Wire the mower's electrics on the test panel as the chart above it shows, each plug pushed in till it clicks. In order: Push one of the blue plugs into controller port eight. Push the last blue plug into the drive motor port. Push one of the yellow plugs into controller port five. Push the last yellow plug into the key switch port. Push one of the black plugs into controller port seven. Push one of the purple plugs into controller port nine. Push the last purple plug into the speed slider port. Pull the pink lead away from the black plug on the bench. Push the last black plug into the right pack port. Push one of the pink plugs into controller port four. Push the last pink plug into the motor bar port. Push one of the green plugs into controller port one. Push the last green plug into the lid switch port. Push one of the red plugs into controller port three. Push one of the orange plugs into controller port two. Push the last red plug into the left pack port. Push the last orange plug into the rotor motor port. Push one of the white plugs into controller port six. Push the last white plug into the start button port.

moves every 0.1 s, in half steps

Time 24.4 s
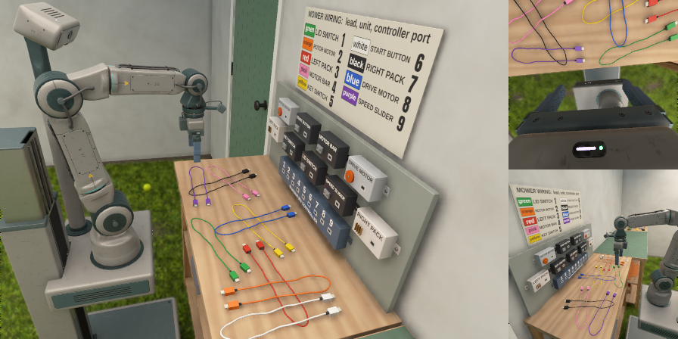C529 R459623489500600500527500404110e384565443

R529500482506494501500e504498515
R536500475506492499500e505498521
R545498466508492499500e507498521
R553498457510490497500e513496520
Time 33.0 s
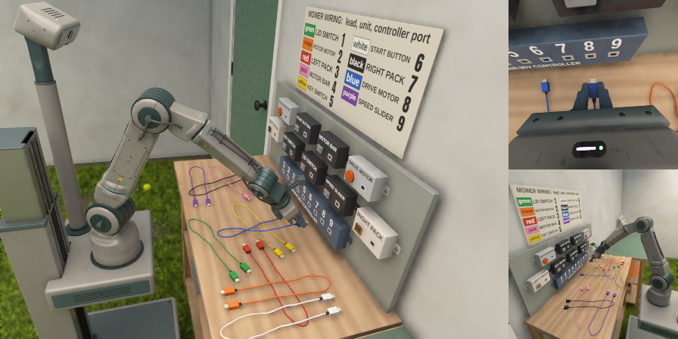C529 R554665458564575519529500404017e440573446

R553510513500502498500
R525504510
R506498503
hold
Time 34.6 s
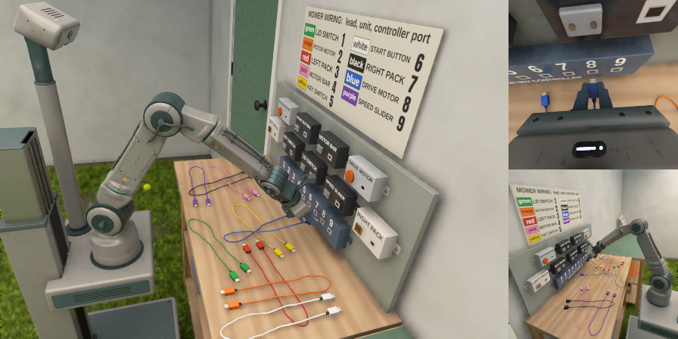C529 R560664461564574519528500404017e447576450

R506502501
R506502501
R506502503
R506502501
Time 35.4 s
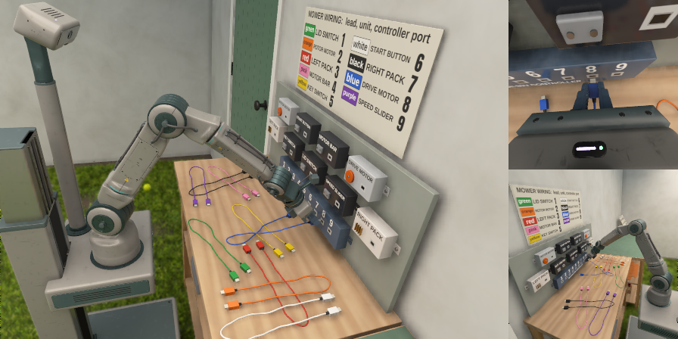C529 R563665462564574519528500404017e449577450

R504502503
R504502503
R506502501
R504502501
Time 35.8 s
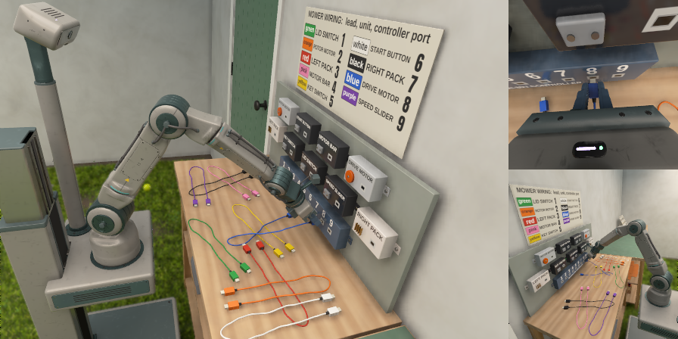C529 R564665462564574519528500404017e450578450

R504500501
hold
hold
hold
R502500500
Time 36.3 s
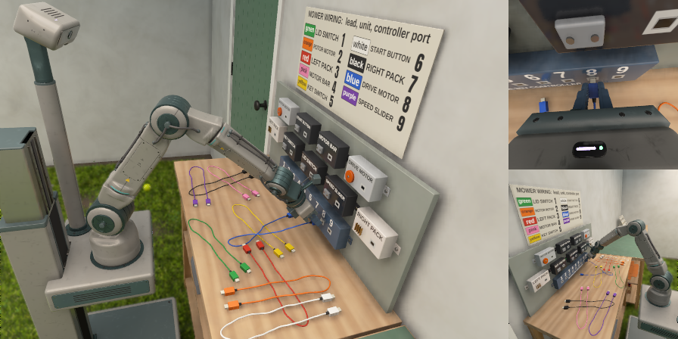C529 R564666462564574519528500404017e450578451

R506500503
R510500503
R511498506
R512498504
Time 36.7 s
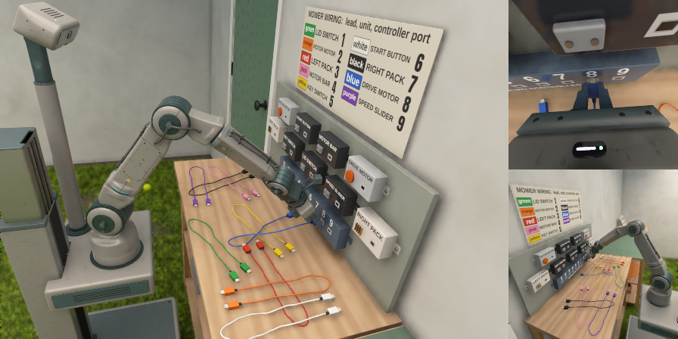C529 R565666463564575518528500404017e451579451

R515498506
R515498506
R517498506
R517498506
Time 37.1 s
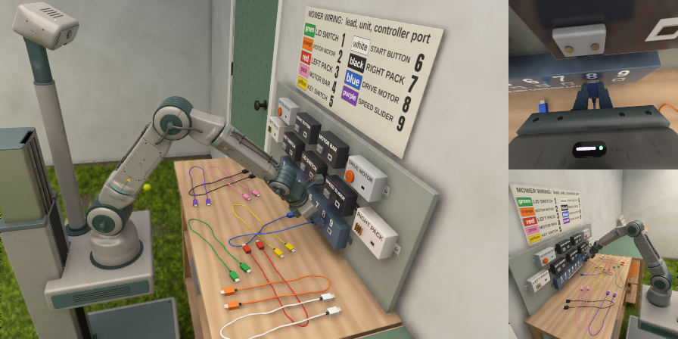C529 R566666463563575518528500404017e452579452

R521498507
R502502500500500500500
R500500500500500498500
hold
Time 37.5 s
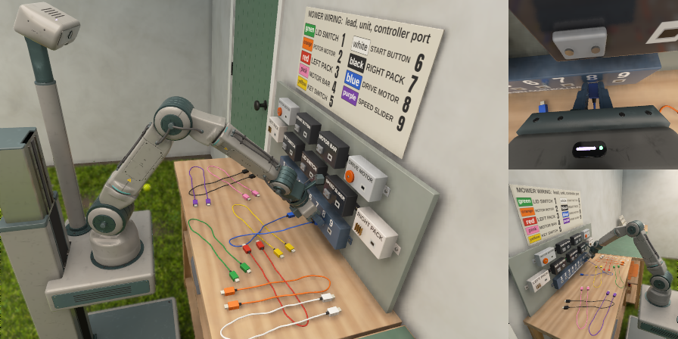C529 R567666463563575518528500404017e452579452

hold
hold
hold
R498498502500500498510
R496498499500500498507
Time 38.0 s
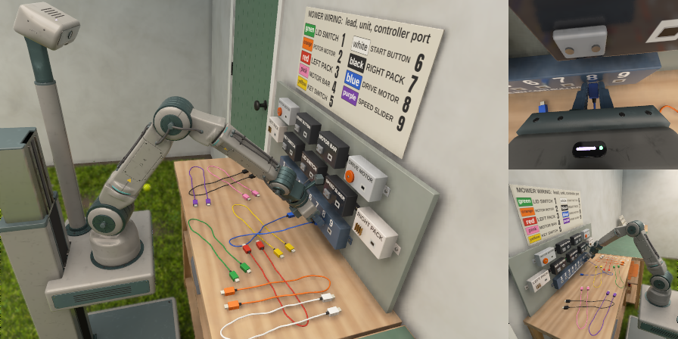C529 R566666463564574519528500404027e452579452

R490498499
R489498494
hold
R496500497
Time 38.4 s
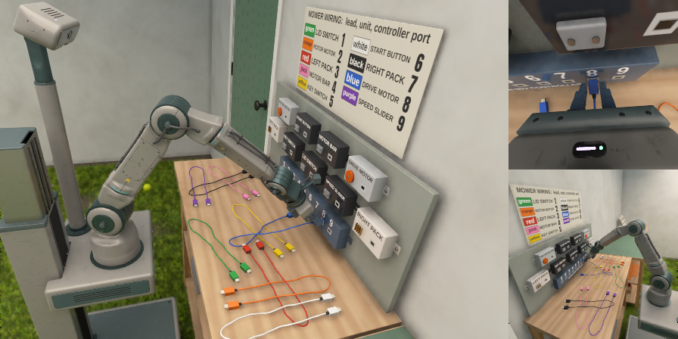C529 R565665463565574519528500404024e450578451

hold
hold
hold
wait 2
R500500500500500500476
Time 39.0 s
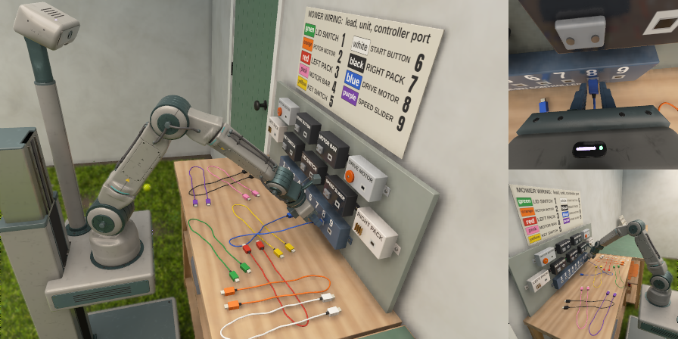C529 R565666463564574519528500404020e450578451

hold
R500500502
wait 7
R502500502
R506500503500498502500
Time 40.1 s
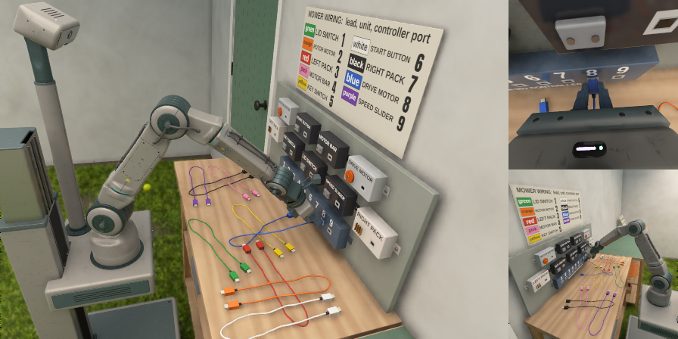C529 R565666463564574518528500404017e450578451

R510500503
R513500506
R515500506
R519500507
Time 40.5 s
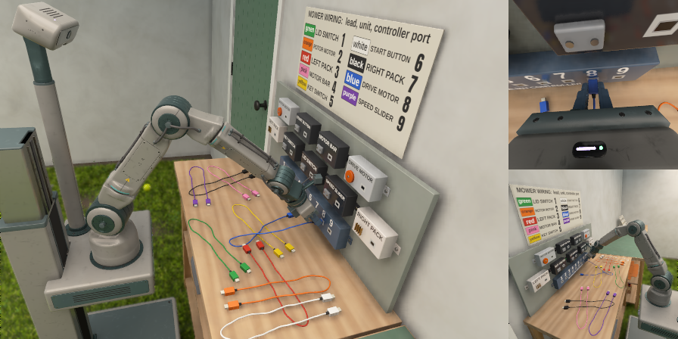C529 R565665463563576519528500404017e451579452

R523500507
R525500510
R502502500500500500500
R502502502500500498500
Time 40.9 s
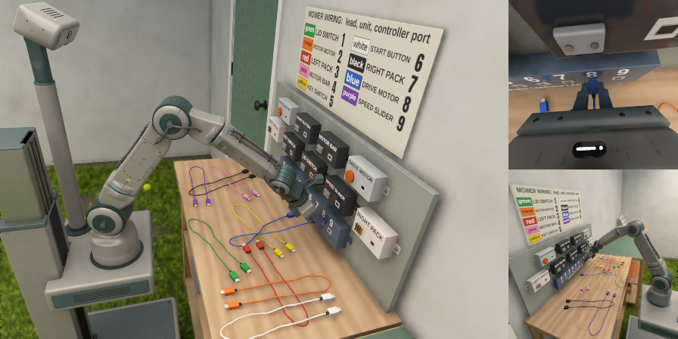C529 R565666463562576519528500404017e452579452

hold
hold
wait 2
R500500500500500500500
hold
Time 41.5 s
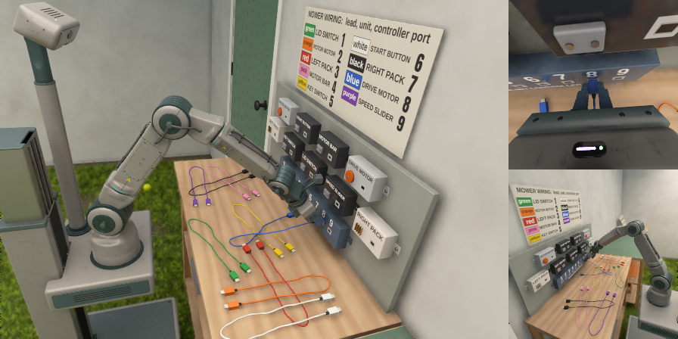C529 R565666463563576518528500404017e451579452

hold
hold
hold
R500500502500500500513
hold
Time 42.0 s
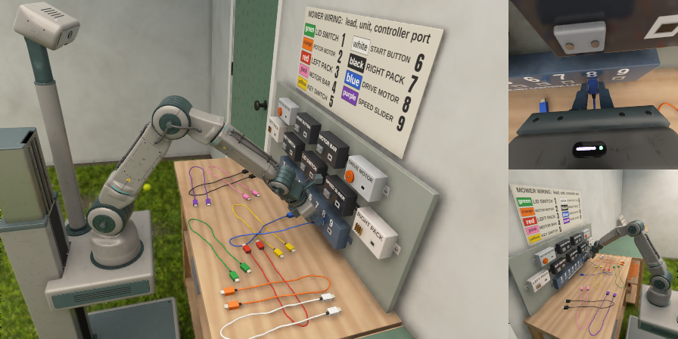C529 R565666463563576518528500404019e451579452

R500500500
hold
R490492497
R475478492500500498500
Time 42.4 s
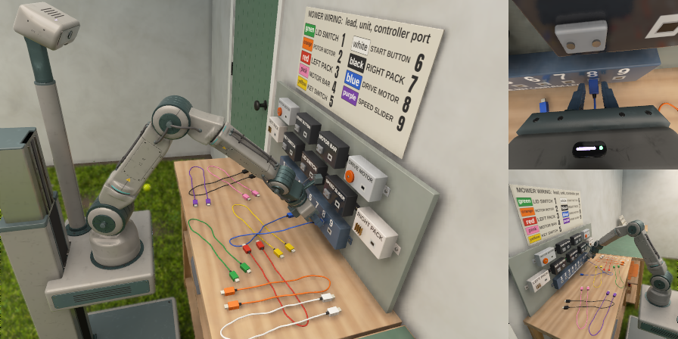C529 R565666463563576518528500404030e451578452

R449464491500498498500
R422456493500496498500
R408458511500494498500
R405468541500490498500
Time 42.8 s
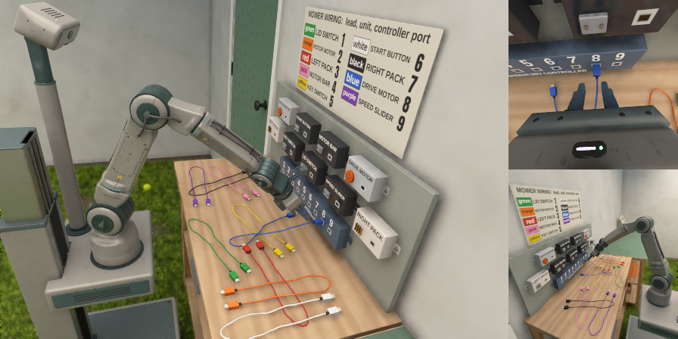C529 R553658461564574519529500404030e436571450

R425488574500488500500
R454506599500490500500
R483524609500490500500
R502542603500492500500
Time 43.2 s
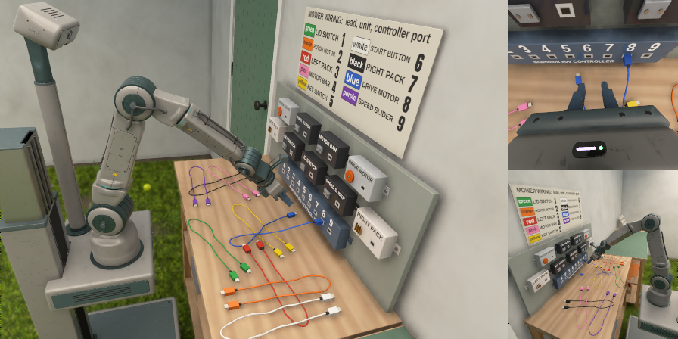C529 R540656477563574524536499407030e429568454

R511550578502494500500
R513550548502496500500
R509536519
R505516507
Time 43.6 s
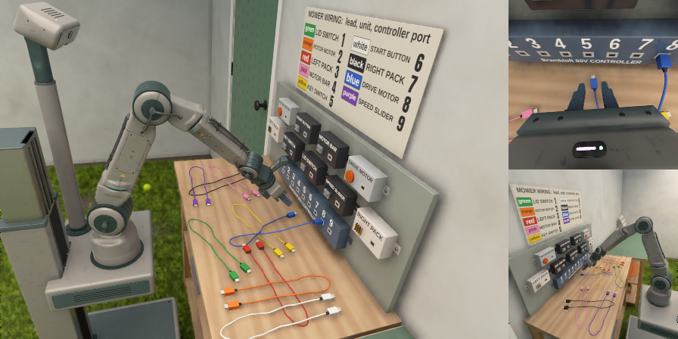C529 R542667491562574527540500408030e437572456

hold
hold
R500500500
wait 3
R514516504500498500500
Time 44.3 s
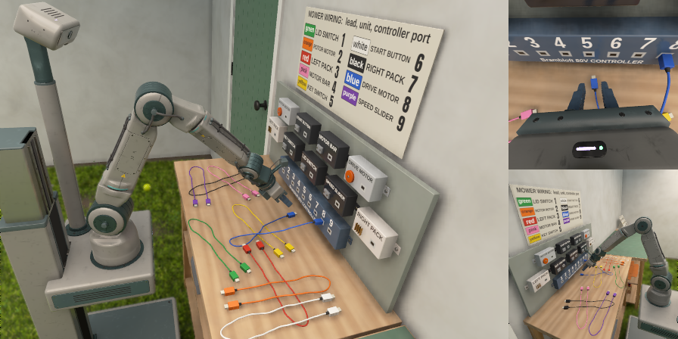C529 R542667492562574527540500408030e438572456

R525532510498496500500
R529554510498494502500
R521560509500492502500
R512556504
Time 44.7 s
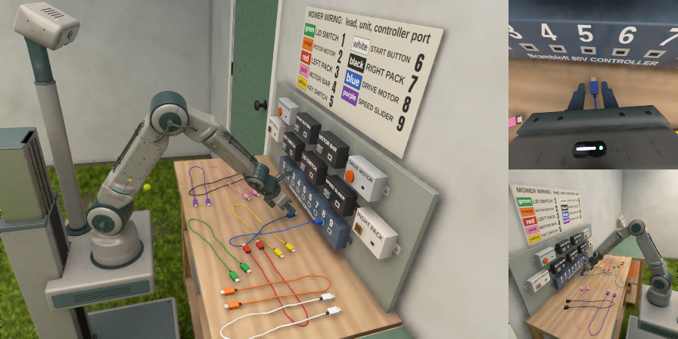C529 R547677494560574529543500410030e448577453

R504540501
R498520502
R500508500
hold
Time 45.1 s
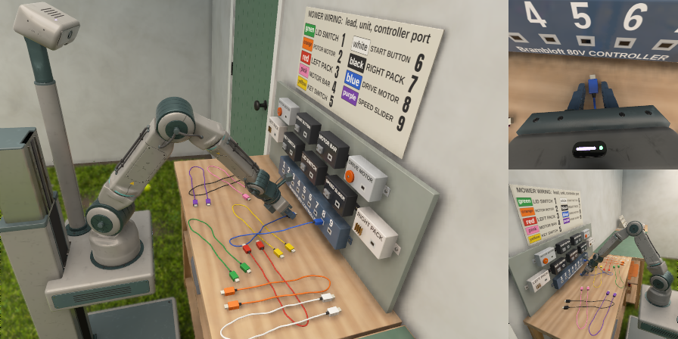C529 R548682494560574529544500410030e453580450

hold
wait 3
R500498500500500500470
hold
hold
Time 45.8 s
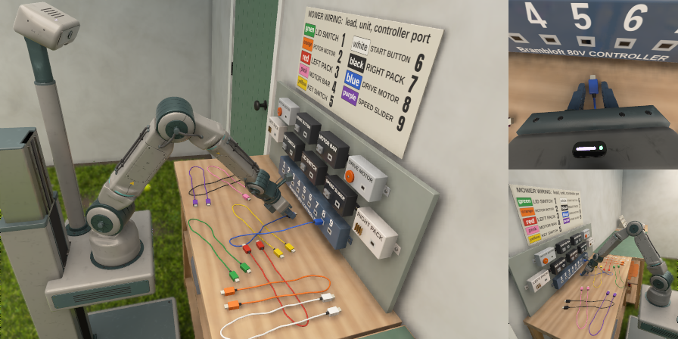C529 R548682494560574529544500410030e452580450

hold
hold
hold
R498488500
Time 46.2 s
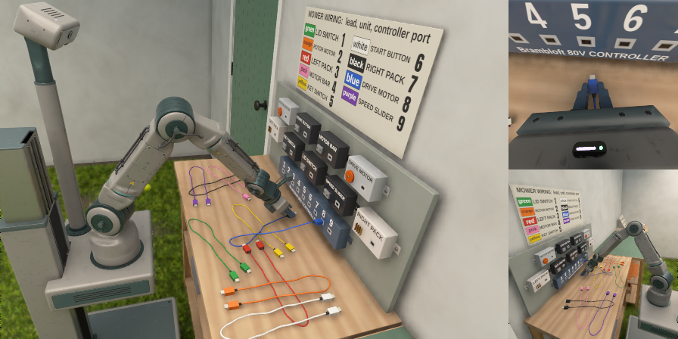C529 R548682494560574529544500410017e452580450

R496466499
R490436497
R481408489
R469390479
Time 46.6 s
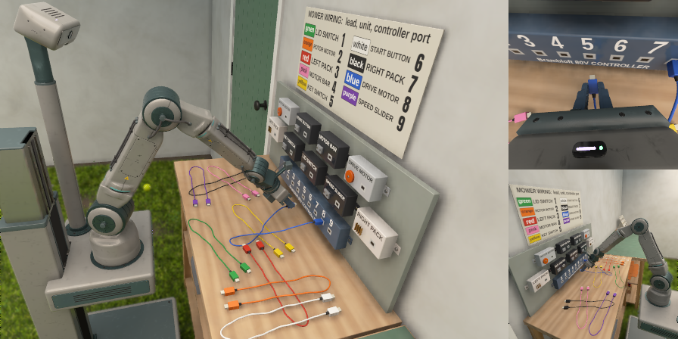C529 R545668493560574530544500410017e443574454

R458384470500502500500
R452388457500504500500
R449394446500504500500
R449400432500504500500
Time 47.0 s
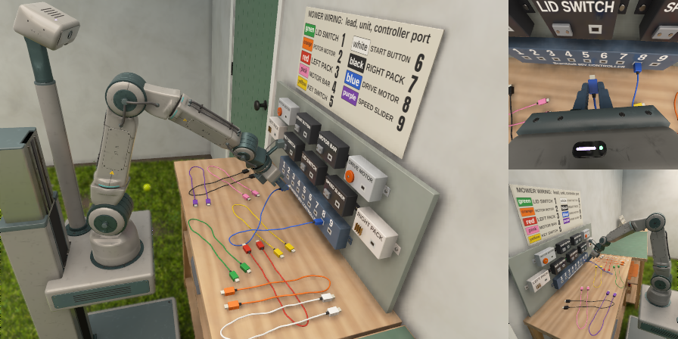C529 R536647485561574528543500409017e422566455

R453408421500506502500
R458414411500506502500
R467420402500506500500
R477426394500506500500
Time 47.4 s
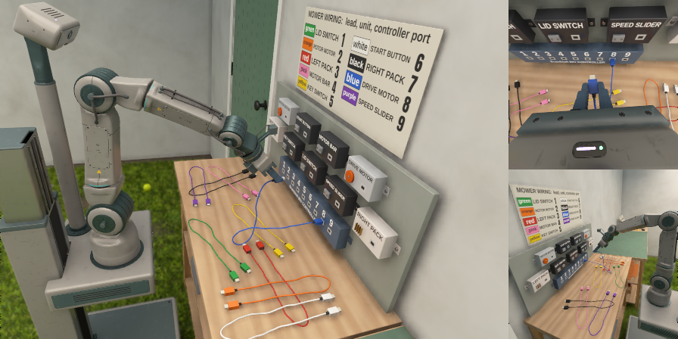C529 R526627465562574526538500408017e406564452

R489430389500506500500
R504436385500508502500
R520444384498508500500
R540452386498508500500
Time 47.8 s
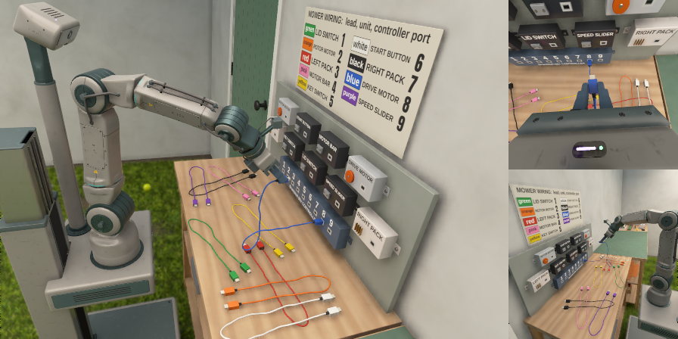C529 R528615441563574522534499406017e405564450

R561460394500508500500
R584468409500508500500
R603478428500506500500
R617486456500506498500
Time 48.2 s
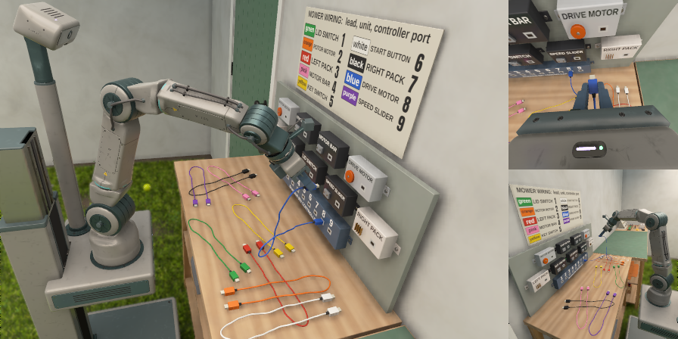C529 R543609425563575520530500405017e424567446

R624496483
R608504505e604544494
R585506514
R552504515
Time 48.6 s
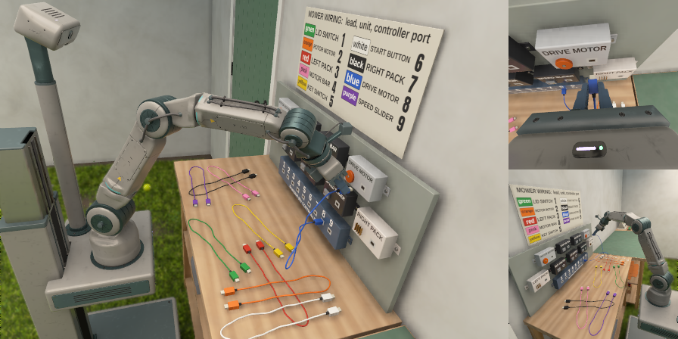C529 R566609425564574519528500404017e445576444

R523502507
hold
hold
hold
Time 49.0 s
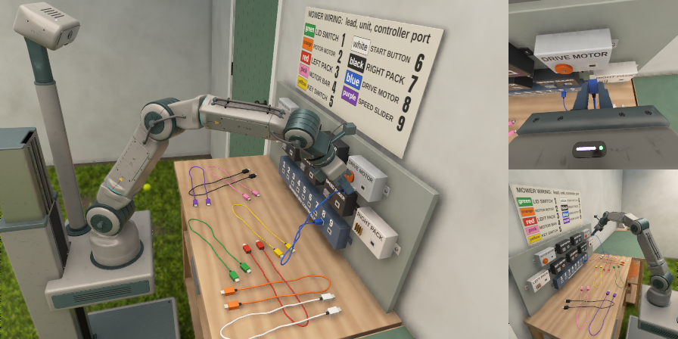C529 R568609425565574519528500404017e447577444

hold
hold
hold
hold
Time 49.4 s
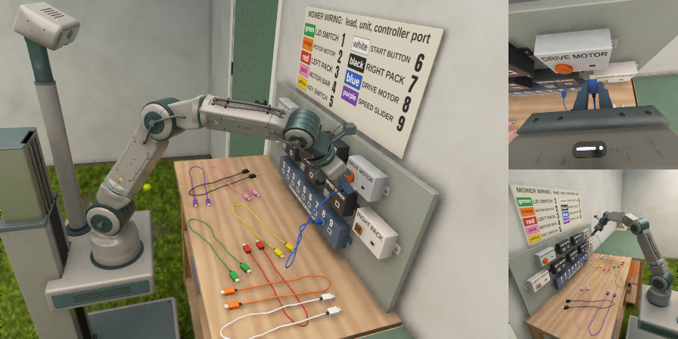C529 R567609425565574519528500404017e447577443

hold
hold
R502498500
R504494501
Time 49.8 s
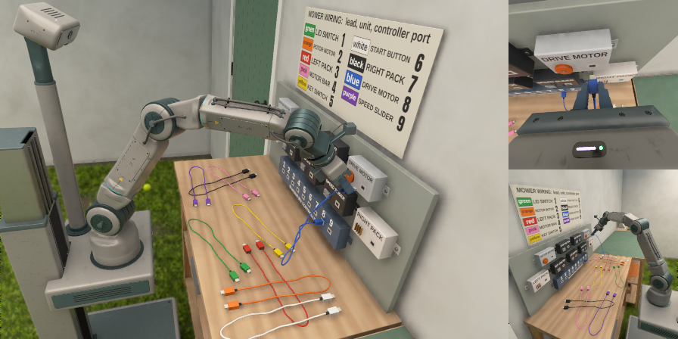C529 R568609425565574519528500404017e448577443

R508492501
R510492501
R510496501
R512500504
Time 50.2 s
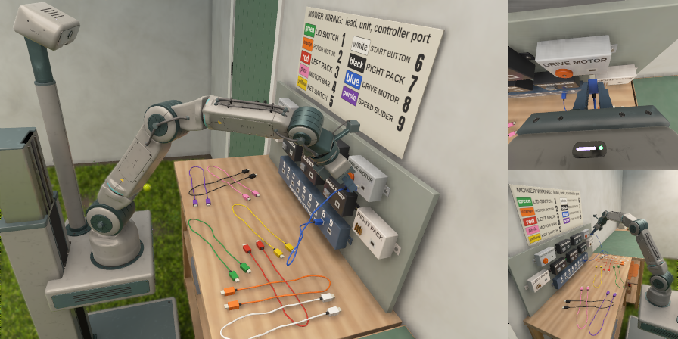C529 R570608425564574519528500404017e450578443

R512502504
R512504504
R512502504
R512504504
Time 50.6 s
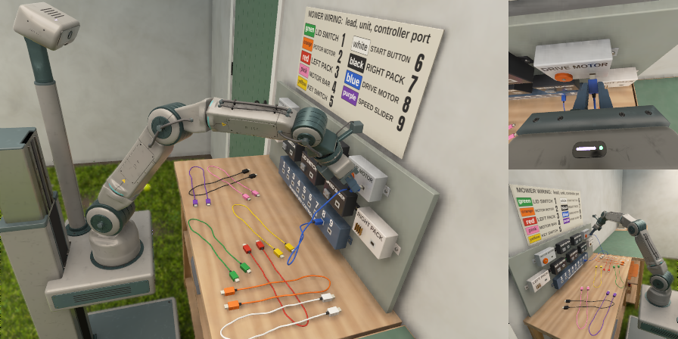C529 R572608426565574519528500404017e452580443

R512504504
R512500502
R512500504
R514500504
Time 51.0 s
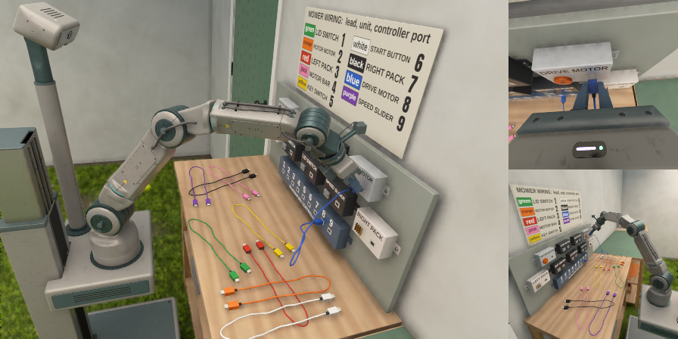C529 R574609426564574519528500404017e454581443

R516500504
R520500505
R521500507
R523500507
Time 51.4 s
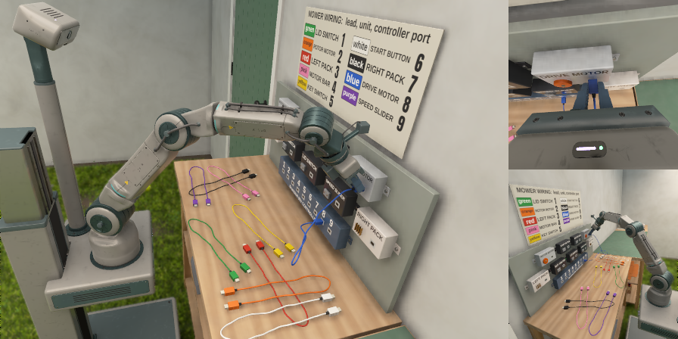C529 R575609427563575519528500404017e456583443

hold
R514500504
R510500501
R506500501
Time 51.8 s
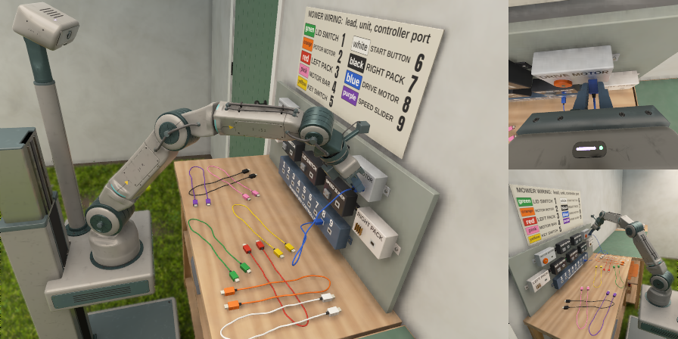C529 R575609427563575519528500404017e456583443

R504500501
hold
hold
R502500500500500500500
hold
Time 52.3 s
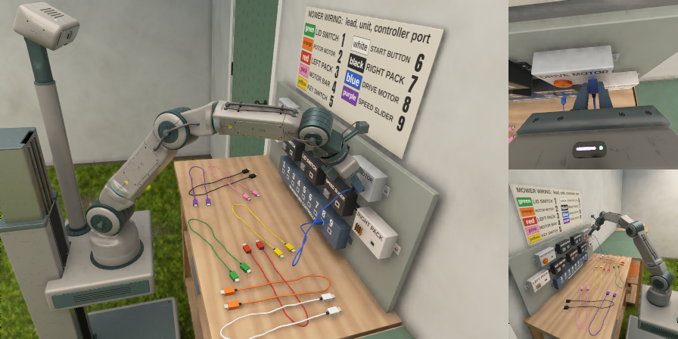C529 R575609427564575518528500404017e456582443

hold
hold
R500500500
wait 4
R500500500500500500513
hold
